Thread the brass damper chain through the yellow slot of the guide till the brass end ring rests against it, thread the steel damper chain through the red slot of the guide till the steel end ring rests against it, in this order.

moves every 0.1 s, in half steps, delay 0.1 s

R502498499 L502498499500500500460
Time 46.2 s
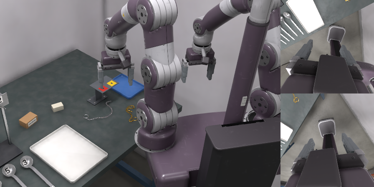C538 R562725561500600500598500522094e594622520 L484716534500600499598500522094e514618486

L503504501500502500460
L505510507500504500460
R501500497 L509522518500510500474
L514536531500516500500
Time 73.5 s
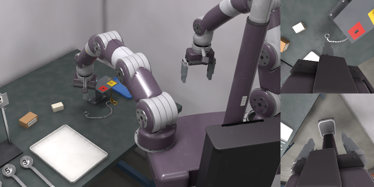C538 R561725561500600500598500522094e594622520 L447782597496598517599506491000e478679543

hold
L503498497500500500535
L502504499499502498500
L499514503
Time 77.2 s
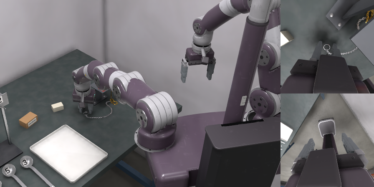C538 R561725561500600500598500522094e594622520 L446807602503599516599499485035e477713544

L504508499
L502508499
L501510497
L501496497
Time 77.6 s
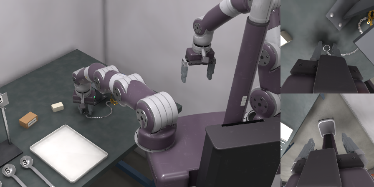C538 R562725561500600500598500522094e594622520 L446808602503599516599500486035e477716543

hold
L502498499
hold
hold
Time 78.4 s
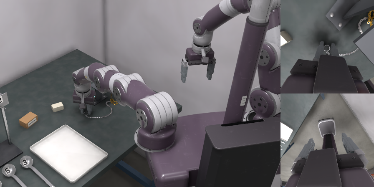C538 R561725561500600500598500522094e594622520 L446808602503599516599500486023e477715544

L503500497
hold
hold
L503494497
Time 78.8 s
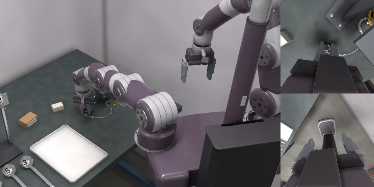C538 R561725561500600500598500522094e594622520 L446808602503599516599500485023e477716544

L502484495
L500470496503500501500
L500458496503498503500
L500446494505498502500
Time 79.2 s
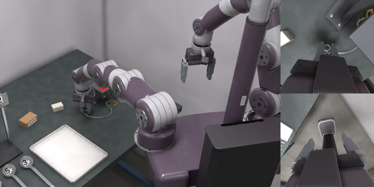C538 R561725561500600500598500522094e594622520 L446805602502599517599500486023e477710544

L502434493506496504500
L500422494508496503500
L500410494509496505500
L498400494510496505500
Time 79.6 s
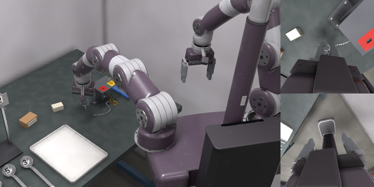C538 R561725561500600500598500522094e594622520 L445791601499597522599504489023e476693544

L498392494513494506500
L499390496513494506500
L499390496514494508500
L499390496516494507500
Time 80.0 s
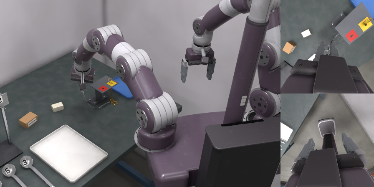C538 R561725561500600500598499522094e594622520 L444769600493595532599510493023e478672539

L498388494515494505500
L498388494515494505500
L497388497516494507500
L497388497516494507500
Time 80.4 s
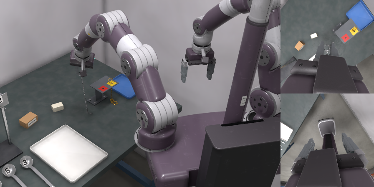C538 R561725561500600500598500522094e594622520 L444747600487590542599515499023e483654531

L499390496515494505500
L502398499515494505500
L505408502512496504500
L509422507512496504500
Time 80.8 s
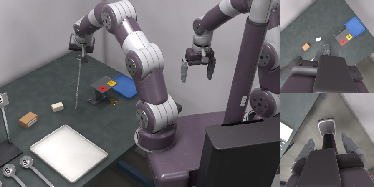C538 R561725561500600500598500522094e594622520 L443726599481584551598519506023e488642522

L514434508510496503500
L517448510508498503500
L522460513505498502500
L528474517504500500500
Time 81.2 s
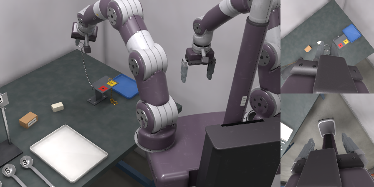C538 R561725561500600500598500522094e594622520 L446713601478580555597521509023e493636518

L533484519
L535494523
L537498522
L537500524
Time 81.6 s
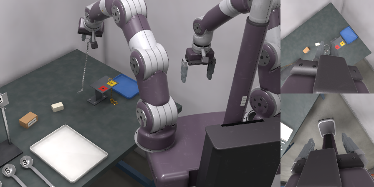C538 R561725561500600500598500522094e594622520 L452711606478580556597521509023e496635518

L537500522
L536500520
L533500519
L528500517
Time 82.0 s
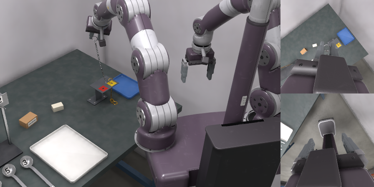C538 R562725561500600500598500522094e594622520 L459711611477580556597521509023e499635521

L525500514
L519500510
L516498507
L513498506
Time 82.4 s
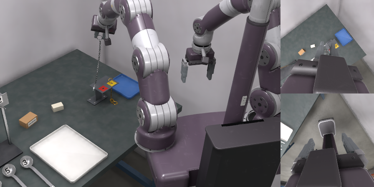C538 R562725561500600500598500522094e594622520 L463712614478580556597521509023e500636523

L510498503
hold
hold
hold
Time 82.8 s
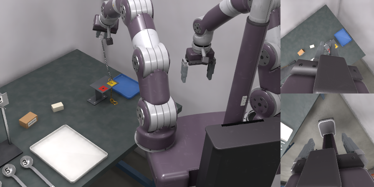C538 R562725561500600500598500522094e594622520 L465712615478579556597521509023e501637524

hold
hold
hold
hold
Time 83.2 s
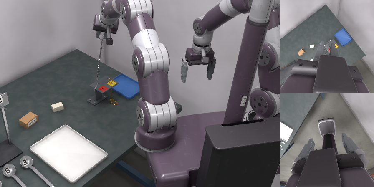C538 R562725561500600500598500522094e594622520 L464712615478579556597521509023e501637524

hold
hold
hold
hold
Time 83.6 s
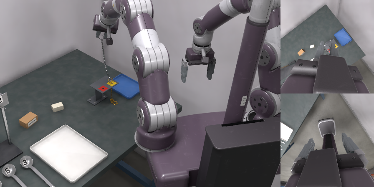C538 R562725561500600500598500522094e594622520 L464712615478579556597521509023e501637524

hold
hold
hold
hold
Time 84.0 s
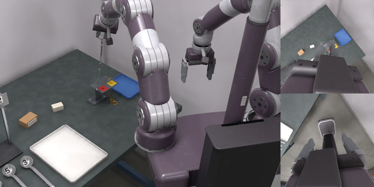C538 R562725561500600500598500522094e594622520 L464712615478579556597521509023e501637524

hold
hold
hold
hold
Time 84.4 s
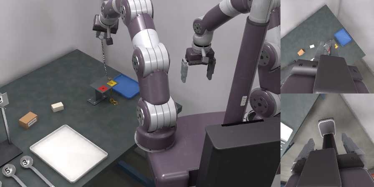C538 R562725561500600500598500522094e594622520 L464712615478579556597521509023e501637524

hold
hold
hold
hold
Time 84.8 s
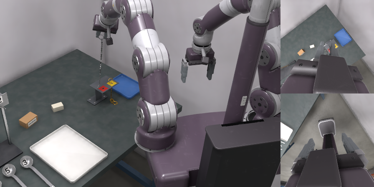C538 R562725561500600500598500522094e594622520 L464712615478579556597521509023e501637524

hold
hold
hold
hold
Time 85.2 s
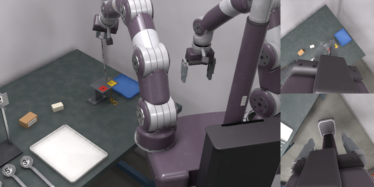C538 R562725561500600500598500522094e594622520 L464712615478579556597521509023e501637524

hold
hold
hold
hold
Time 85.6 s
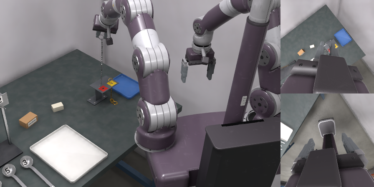C538 R562725561500600500598500522094e594622520 L464712615478579556597521509023e501637524

hold
hold
hold
hold
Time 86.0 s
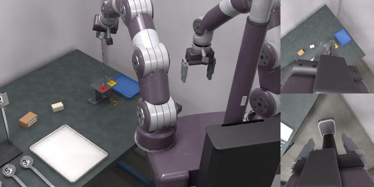C538 R562725561500600500598500522094e594622520 L464712615478579556597521509023e501637524

hold
hold
hold
hold
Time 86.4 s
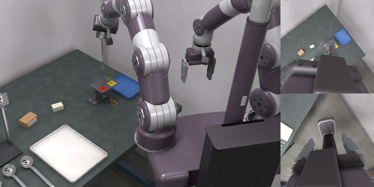C538 R562725561500600500598500522094e594622520 L464712615478579556597521509023e501637524

hold
hold
hold
hold
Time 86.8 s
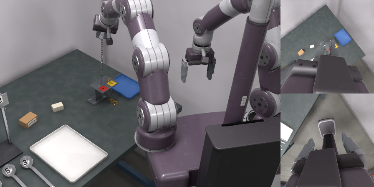C538 R562725561500600500598500522094e594622520 L464712615478579556597521509023e501637524

hold
hold
hold
hold
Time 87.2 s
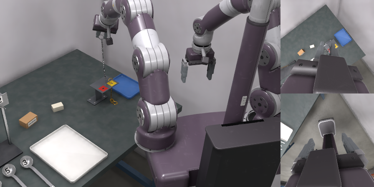C538 R562725561500600500598500522094e594622520 L464712615478579556597521509023e501637524

hold
hold
hold
hold
